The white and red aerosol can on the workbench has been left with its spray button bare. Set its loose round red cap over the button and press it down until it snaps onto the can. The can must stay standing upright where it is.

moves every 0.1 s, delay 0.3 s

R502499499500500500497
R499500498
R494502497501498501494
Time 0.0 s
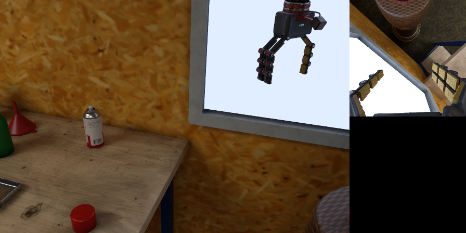C527 R577577460501600500411500454132e624477373

R485505493502497502500
R476509489503496503500
R466514485503496503496
R459517482503495504493
R455518481503495504500
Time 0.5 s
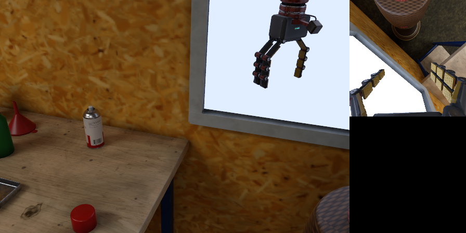C527 R570580458499600502413500451126e625477373

R454518480502495504497
R454518480502495504500
R454517480503495504496
R453516480503495504500
R453516480502496504496
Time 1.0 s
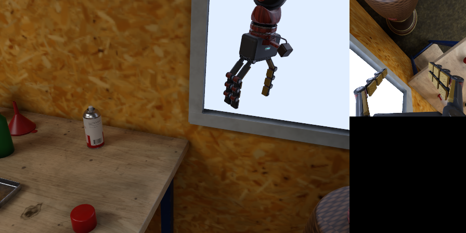C527 R546590448494600507417499444116e621478378

R453517480502496505500
R453517480503495505497
R454516480503495504500
R454516480502495504496
R453516480502495504500
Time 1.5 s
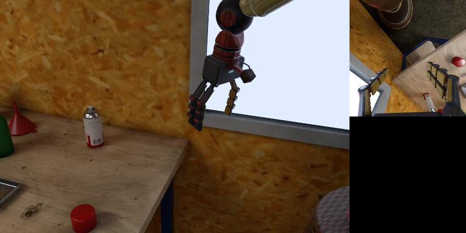C527 R520600437488599512422499437107e609480385

R453516480503495504496
R453517480503495504500
R454517480502495504497
R454517481502495504500
R453517481503495505496
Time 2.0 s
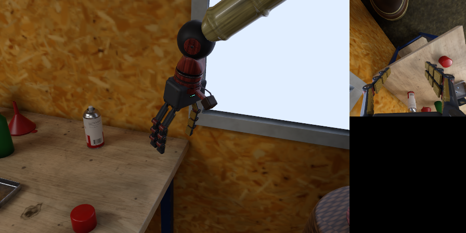C527 R494609427482597516428499430100e591484388

R453517481503495505500
R454518480503495504496
R455519481503495504500
R455520481503495504500
R455521481503495504500
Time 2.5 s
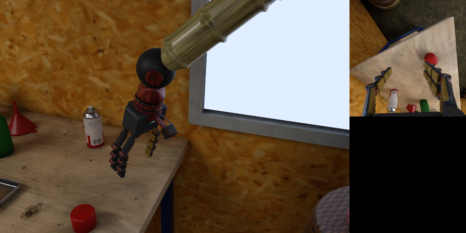C527 R471618417476595519434498425092e575491388

R456523482503495504500
R462525484503495504500
R470525488503495504500
R481520492502496504500
R491514496501497503500
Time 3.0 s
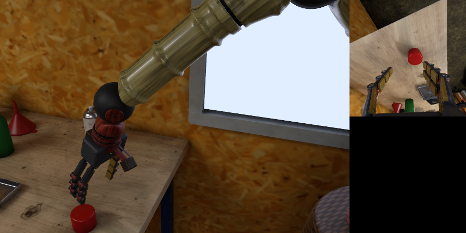C527 R447631407470593522441500419090e556503384

R498507499501498502500
hold
R501499499
hold
hold
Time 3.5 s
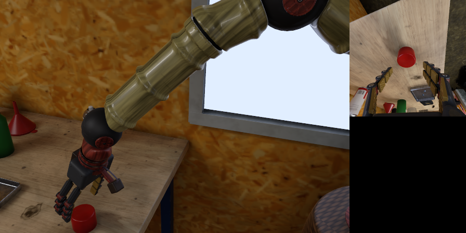C527 R440640404465591523446500416090e547511383

hold
hold
R503496501
hold
hold
hold
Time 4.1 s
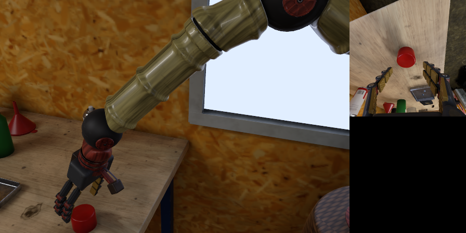C527 R440640404465591523446500416090e548511383

R500501500
R499506501500500500490
R500513501
R501519500
R502522500
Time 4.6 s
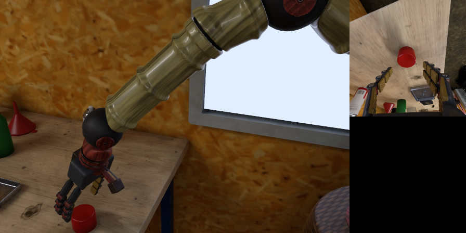C527 R439641405465591523446500416090e547512383

R501521500
R502517500
R502510499
R502503499
hold
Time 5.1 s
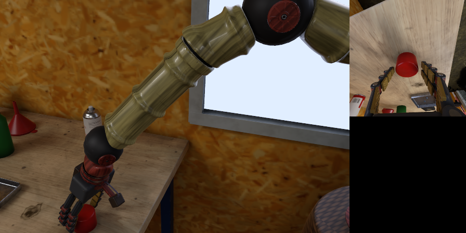C527 R439652405465591523446500416080e543518384

hold
R501498500500500500482
hold
hold
hold
hold
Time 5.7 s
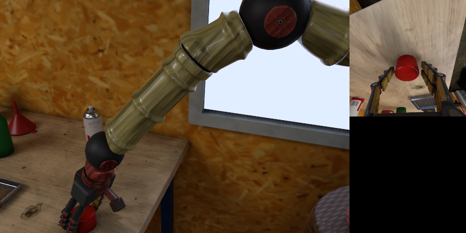C527 R439654405465591523446500416080e542519384

R502498499
hold
hold
hold
hold
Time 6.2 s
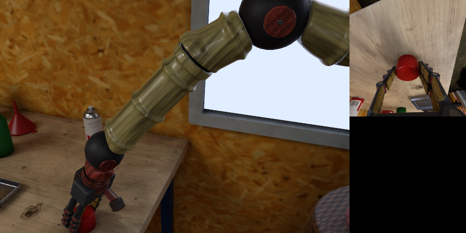C527 R439654405465591523446500416063e542519384

R502493500
R502486500
R501474502
R501465505
R499455511
R499452517
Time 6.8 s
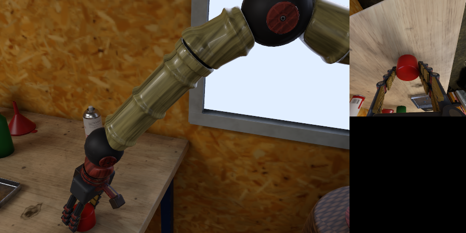C527 R439649405465591523446500416063e544516384

R498452525
R497456531
R495460537
R495466541
R495471545
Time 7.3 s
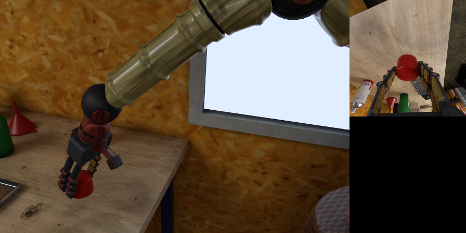C527 R438626416465591522446500416063e551506388

R495475547501500501500
R494479549
R494483550
R494486551
R494489552
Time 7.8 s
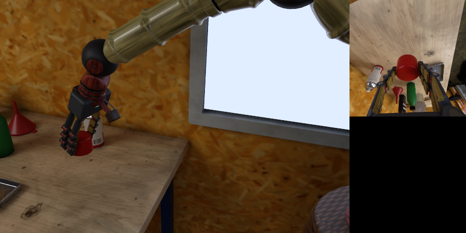C527 R434612440464591522446500416063e552506398

R494492552
R494494552
R495497552
R494498552
R494500552
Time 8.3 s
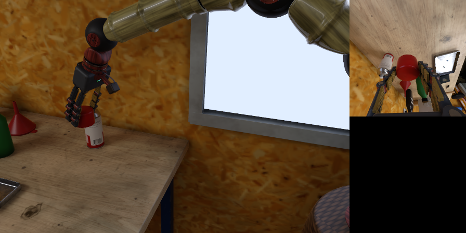C527 R429607469465591522446500416063e547513412

R494502551
R495502545
R496502536
R499501524
R501500514
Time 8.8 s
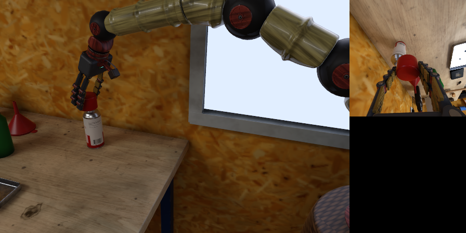C527 R425609496465591522446499416063e540529427

R501497506
hold
hold
hold
hold
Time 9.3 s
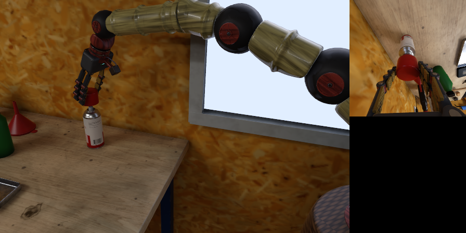C527 R424610504464591523446500416063e538536431

hold
R503498498
hold
hold
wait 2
R503502499
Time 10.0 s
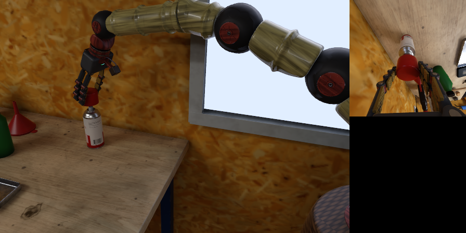C527 R424610504464591523446500416063e538535431

R503507498500500500490
R503512498500500500490
R503514499500500500490
R503515499
R502512499
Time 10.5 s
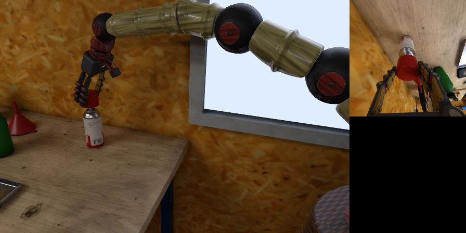C527 R424613504464591523446500416063e538536431

R502509499
R503506499
R503505499
R502505499
R502505498
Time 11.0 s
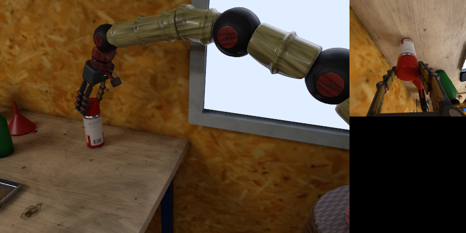C527 R424621504465591523446500416064e537538432

R502507498
R503509498
R503511498
R503512498
R503513498
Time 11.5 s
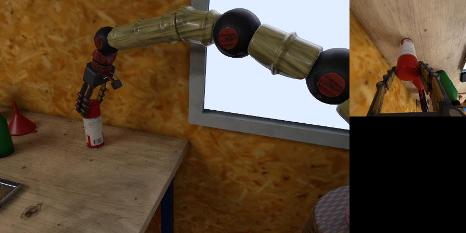C527 R424621504464590523446500416064e537538432

hold
R503513498
hold
hold
R502509498
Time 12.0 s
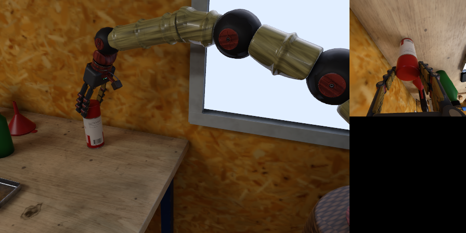C527 R424622504464590523446500416064e537539432

R502506498
R502502498
R502498498
R503495498
R503493498
hold
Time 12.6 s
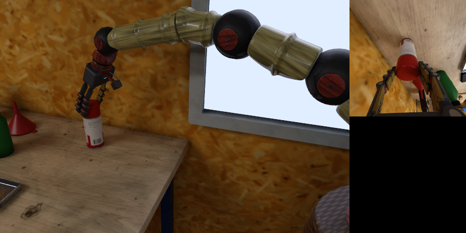C527 R424622504464591523446500416064e537539432

R503492499
R503494499
hold
R502497499
hold
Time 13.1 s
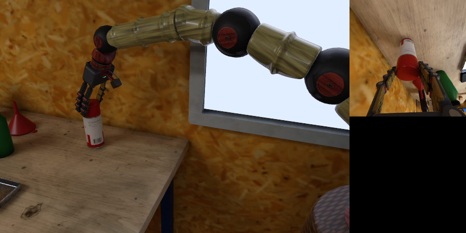C527 R424620504465591523446500416064e538537432

R502498499
R502500499
R503501499
R503501499500500500513
hold
hold
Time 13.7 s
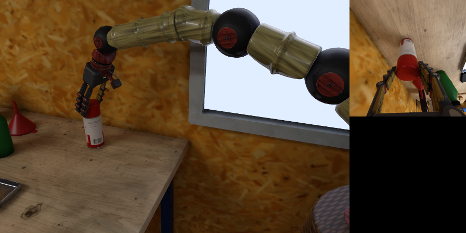C527 R424621504465591523446500416064e537538432

R502499499
hold
hold
R502498499500500500513
R504495498
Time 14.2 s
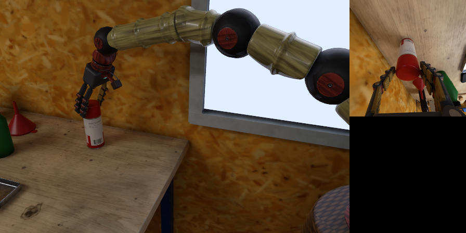C527 R424622504465591523446500416077e537538432

R506490497500500501523
R509481495
R512473492500500500515
R515464490
R517459489
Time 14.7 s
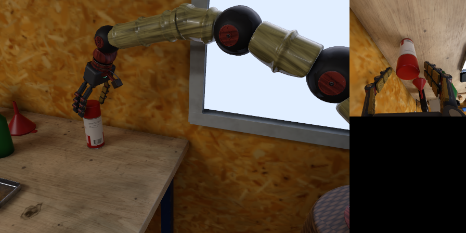C527 R426619503464591523446499416103e539534431

R517460490
R515466491
R511476494
R507484496
R504492498
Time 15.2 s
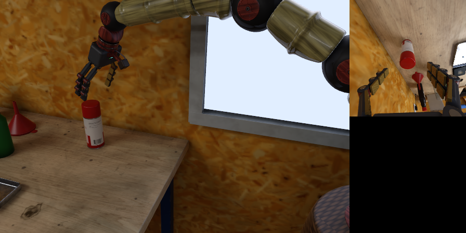C527 R433600498464590523446500416110e547520426

hold
hold
hold
hold
hold
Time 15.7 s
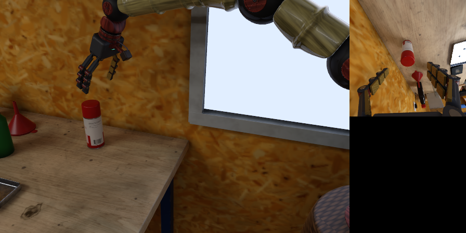C527 R435596497465591523446500416110e548518425

hold
R502498499
hold
hold
hold
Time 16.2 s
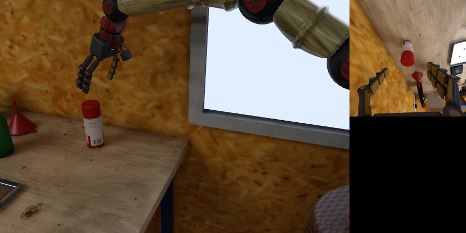C527 R435596497465591523446500416110e548518425

hold
hold
hold
hold
hold
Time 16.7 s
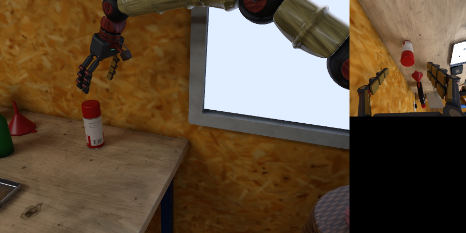C527 R435596497465591523446500416110e548517425

done
